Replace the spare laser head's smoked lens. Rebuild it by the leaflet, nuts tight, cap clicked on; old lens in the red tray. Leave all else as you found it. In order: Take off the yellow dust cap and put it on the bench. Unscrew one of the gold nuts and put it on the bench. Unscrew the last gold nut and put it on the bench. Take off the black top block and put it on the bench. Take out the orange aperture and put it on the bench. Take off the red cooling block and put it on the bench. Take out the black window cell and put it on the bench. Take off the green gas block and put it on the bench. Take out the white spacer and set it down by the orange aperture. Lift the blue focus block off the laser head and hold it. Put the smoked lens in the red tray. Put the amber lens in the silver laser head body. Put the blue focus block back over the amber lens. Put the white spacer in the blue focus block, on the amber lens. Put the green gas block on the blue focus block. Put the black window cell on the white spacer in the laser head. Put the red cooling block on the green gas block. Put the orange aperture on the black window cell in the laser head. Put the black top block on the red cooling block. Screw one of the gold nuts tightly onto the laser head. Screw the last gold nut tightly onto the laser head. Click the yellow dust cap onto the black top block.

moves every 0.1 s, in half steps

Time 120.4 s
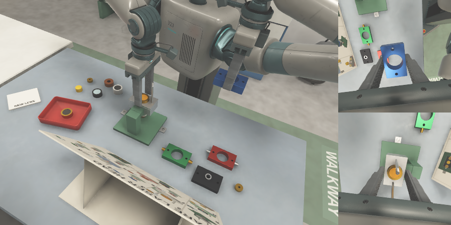C547 R488634389500600501456501410056e432536446 L552600378500600500543500590055e626559347

R499456503e505482515
R499420503
R502390504
R502370504
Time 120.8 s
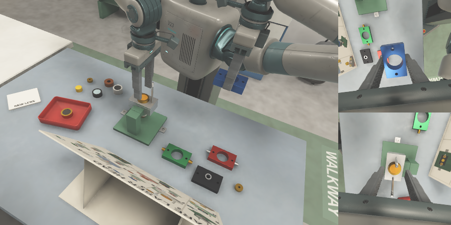C547 R488623389500600500456500410056e433532449 L552600378500600500543500590055e626559347

R500364504e515460537
R499362503e519460535
R498366505e522462532
R491388518e510470535
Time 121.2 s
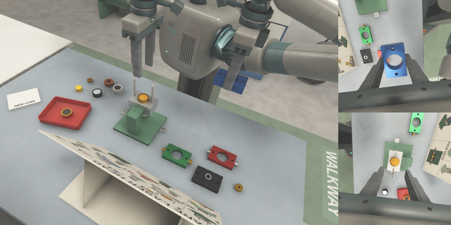C547 R488601389500600500456500410056e436525456 L552600378500600500543500590055e626559347

R478424533500500500500
R464488550
R454546562 L495496504
R448586569 L479498508
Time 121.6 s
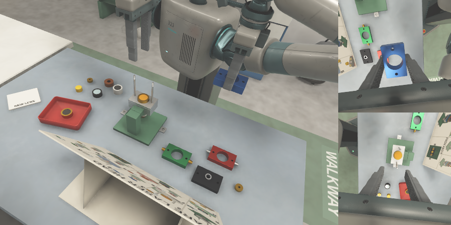C547 R483595395500600500456500410056e432523463 L552600378500600500543500590055e626559347

R447602569e433526541 L458500509
R447606571 L425502515
R447606571 L398504522e407434491
R448604573 L378506527e386426492
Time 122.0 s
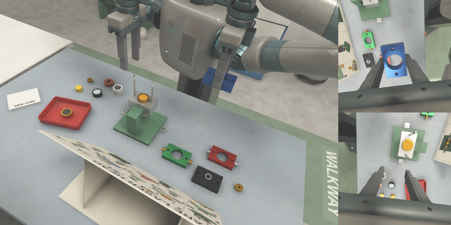C547 R475612406500600500456500410056e421528470 L542601379501600500543500590055e617552346

R448604573 L367508527e374428495
R448604573 L367508527e369438498
R449604570 L367508527e368446501
R449604570 L369508527e365454504
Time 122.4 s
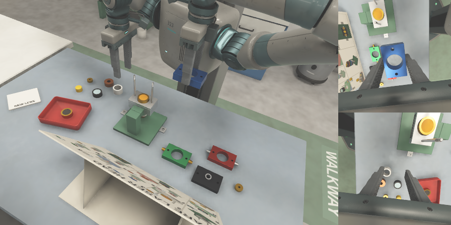C547 R467628416500600500456500410056e411534476 L523602383501600500543500590055e595540346

R450600568 L367508527e365462509
R459586559 L366508526e365470513
R469564546 L371508526e371478517
R482536528 L393506522e392484515
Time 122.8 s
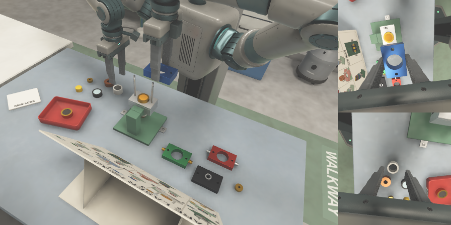C547 R458645428500600500456500410056e403541480 L498604387501600500543499590055e573534348

L420504518
L454500511
hold
hold
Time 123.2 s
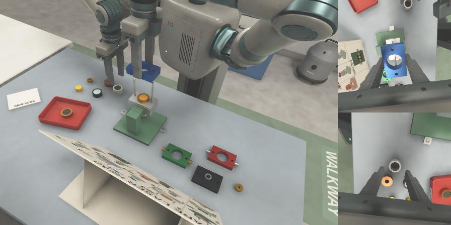C547 R457648429500600500456500410056e402542481 L488605389500600500543500590055e562533349

hold
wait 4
R503500501 L503498501
hold
hold
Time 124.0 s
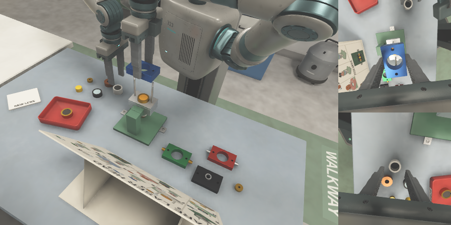C547 R457648429500600500456500410056e402542481 L488605389500600500543500590055e562533349

L503498501
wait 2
R503510501 L503510501
R502524499 L503522501
R502546499500498500500 L503536501
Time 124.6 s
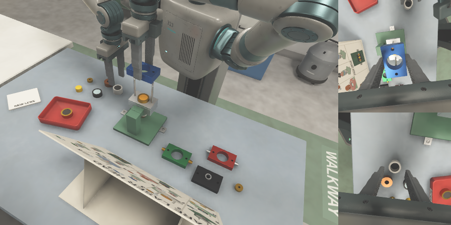C547 R458649429500600500456500410056e402543480 L488607389500600500543500590055e562534349

R502562499 L501540502
R501560502e493532466 L501538502
R504546503 L501534502
R502524504 L501522502
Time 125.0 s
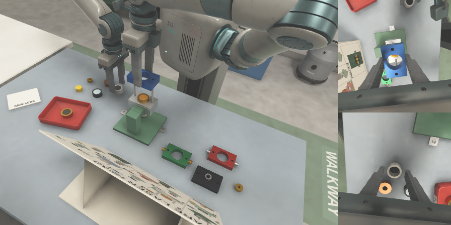C547 R457659429500600501457501410056e401548474 L488614389500600500543500590055e561536347

hold
R501502502
hold
hold
L503516501e495504498
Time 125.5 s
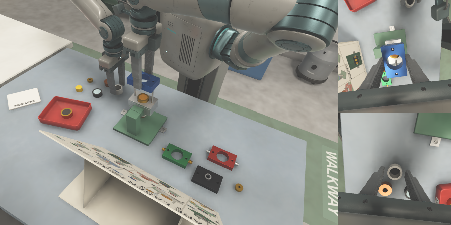C547 R458660429500600500457500410056e401548473 L488615389500600500543500590055e560537346

L503536501e490510494
L503562501e482520486
L501574502e476528482
L501570502e476530482
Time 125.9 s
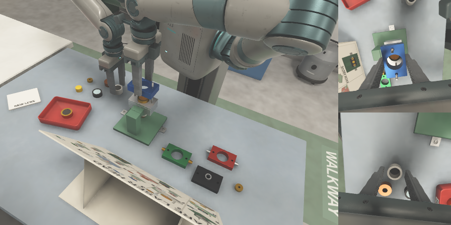C547 R458660429500600500457500410056e401548473 L488624389500600500543500590055e558539345

L501554502e482524486
L501528502
L504512503
hold
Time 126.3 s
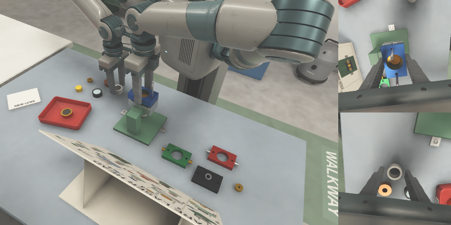C547 R458660429500600500457500410056e401548473 L488631389500600500543500590055e556542343

hold
hold
R501498502500500500460
R501498502500500500460
